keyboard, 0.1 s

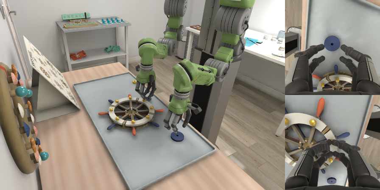R 30 558 871, 0 100 0, 83 0 56, 0, tips 19 -8 147, 18 5 145, -18 8 146, -18 -6 146. L 160 565 651, 0 100 0, -71 0 -70, 42, tips 19 29 147, 18 -29 147, -18 -29 147, -18 29 147. Base. Camera 630, 1 54 84, 100 -3 0

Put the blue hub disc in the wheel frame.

R> a4 r1 w24 q8 z22 thumb 0 -7 1 index 0 7 1 middle 0 7 1 ring 0 -7 1 L> d1 f4 s2
